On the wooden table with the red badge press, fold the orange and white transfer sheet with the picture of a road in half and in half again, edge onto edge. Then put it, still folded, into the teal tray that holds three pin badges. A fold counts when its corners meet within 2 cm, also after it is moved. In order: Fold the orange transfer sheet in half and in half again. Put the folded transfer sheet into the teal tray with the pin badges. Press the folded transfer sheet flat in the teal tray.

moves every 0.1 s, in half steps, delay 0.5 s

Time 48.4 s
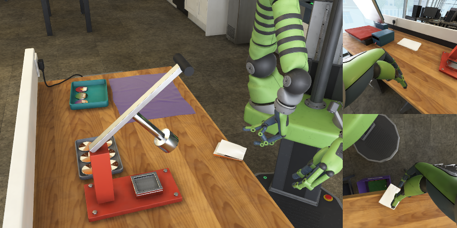C531 R568671492427562527559578478028t516510646i515573644m507533582e584551549 L581655420447582522539500592008t516476647i515439644m506466582e686559478

hold
hold
Lt499504498
hold
Lt499504498
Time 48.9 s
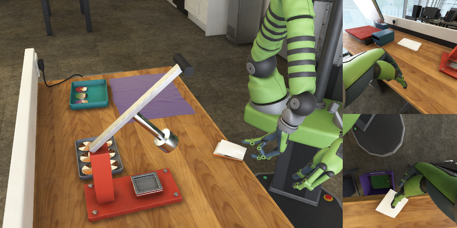C531 R568684492420553528550585482028t516510646i515573644m507533582e595557535 L581655420447582522539500592008t516476647i515439644m506466582e686559478

R499500503 L499498503
L498498504
Rt499499499m500501500
hold
R499498503
hold
Rm500500499
hold
R492502507500502500500t498505500i500495500
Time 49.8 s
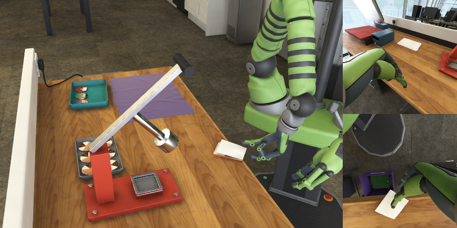C531 R568685492420553528550585482028t516510646i515573644m506533582e595558534 L581655420447582522539500592006t517474646i515439644m506466582e686559478

R479506512500506500500
R468510516t499505500i500495500
R461508517t499505500i500495500
R465500515t499505500i500495500m500500501
R476486511t499505499i500495500
R488472507t499505499i500495500
R496464505t499505499i500494500
R498462504t499505499i500494500
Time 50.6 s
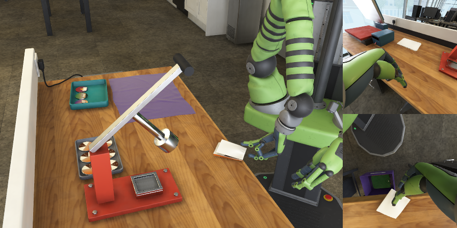C531 R566685493421553530550585481020t516516647i515568644m506534581e594558534 L581655420447582522539500592006t517474646i515439644m506466582e686559478

R499466503t499505499i500494500
R499470503t499505500i500494500m500499499e499490519
R499476503t499505500i500494500
R499480503t499505499i500494499
R498486501i500494499
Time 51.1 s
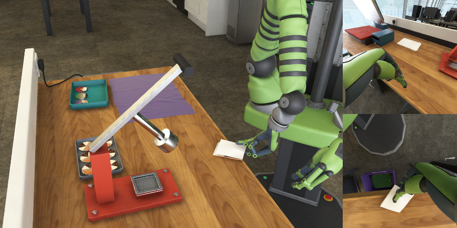C531 R561683495421553530550585481007t516525647i515560644m506534582e591556536 L580655420447582522539500592006t517474646i515439644m506466582e686559478

R498488501t499504499i500494499
R501488502t499505499i500495500
R501488502i500494499
R501486502t498503500i500496499
R496472505t499507499i501492496m501500498
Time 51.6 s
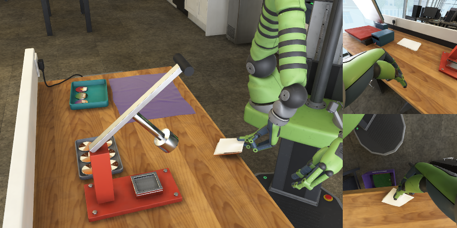C531 R561678495421553530550585481000t516532646i515551644m506534581e590554541 L580655420447582522539500592006t517474646i515439644m506466582e686559478

R486444508t499511499i502488495m501500496
R476418511t499512499i502488495
R471400514m500500496
R475410512500502500500m500500496
R483438510m500500496
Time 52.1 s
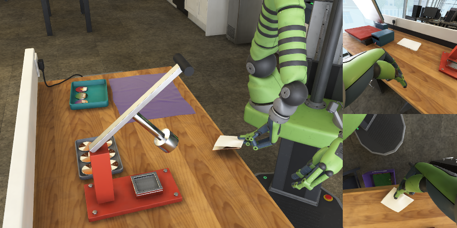C531 R561676495421553530550585481000t516534646i515549645m506534581e589553542 L580655420447582522539500592006t517474646i515439644m506466582e686559478

Rm500500496
Rm500500496
hold
Rm500500496
hold
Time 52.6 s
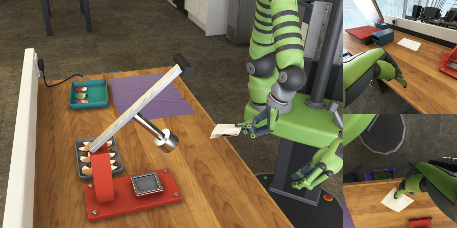C531 R557663496421553530550585481000t516534646i515549645m507535579e583549553 L580655420447582522539500592006t517474646i515439644m506466582e686559478

R481498515500504500500m500500496
R446496538500510500500
R408494561498518501500m500500496
R384492575497522499500
R374492583497526499500m500500496
R371494585499526498500e444500559
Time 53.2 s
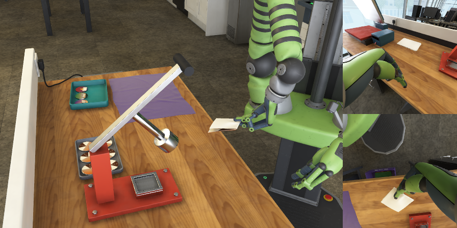C531 R556659497421553531549585481000t516534646i515549645m506535577e582549555 L580655420447582522539500592006t517474646i515439644m506466582e686559478

R372494586499526498500e448502555
R372494586499526498500m501500496
R372492586500526500500
R369492586498526501500
R369492586498526501500m500500496
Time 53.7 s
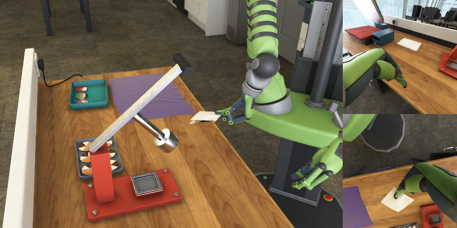C531 R539658508425554539547584474000t516534646i515549645m506535576e573548563 L580655420447582522539500592006t517474646i515439644m506466582e686559478

R369492586497526499500
R372492586499526498500
R372494586499526498500m500500496
R372492586500526500500
R369492586498526501500
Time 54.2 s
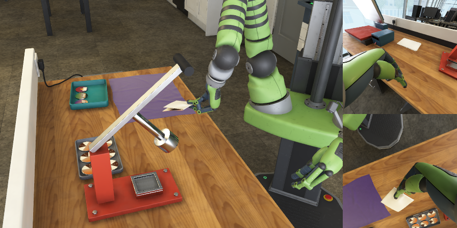C531 R515657524434555551543584466000t516534646i515549645m507535575e564549573 L580655420447582522539500592006t517474646i515439644m506466582e686559478

R369492586498526501500m500500496e476512470
R369492586498526501500e473516460
R369492586498524501500e467520450
R370492587500524500500m500500496
R370492587500524500500
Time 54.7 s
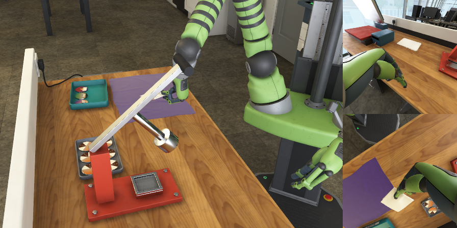C531 R491656540444556561538583458000t516534646i515549645m506535573e558550577 L580655420447582522539500592006t517474646i515439644m506466582e686559478

R370492587499526498500
R370492587497526499500m501501496
R370492587497526499500
R370494587498524501500
R370494587498524501500
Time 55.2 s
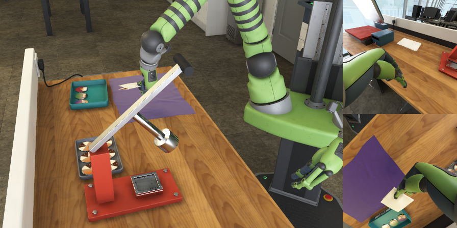C531 R467655556455557569530582452000t516534646i515549645m506535571e552553571 L580655420447582522539500592006t517474646i515439644m506466582e686559478

R372496586498524501500
R375502587498524501500
R389514584497522499500
R410530576495516498500
R437548568492510498500e428580520
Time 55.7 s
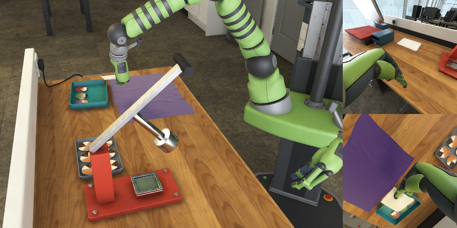C531 R443654573468558575522581446000t516534646i515549645m507535570e538563562 L580655420447582522539500592006t517474646i515439644m506466582e686559478

R460566559487506498500e447560523
R480566546488502500500e463540521
R492548530
R497524515496500500500
hold
